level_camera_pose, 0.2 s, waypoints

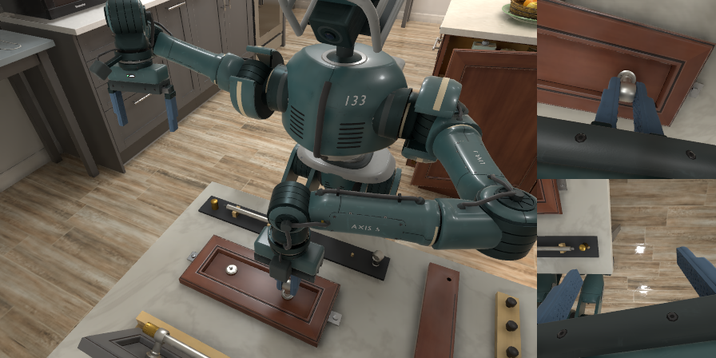R -268 389 650, -3 99 -13, -97 1 24, 110. L 24 579 370, 0 100 0, 90 0 -44, 16. Base. Camera 627, -1 65 76, 100 2 0
R433597412497599487403501524110 L506645342500600500590500456016 B500500500

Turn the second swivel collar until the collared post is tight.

R433597413 L506645343500600500590500457028
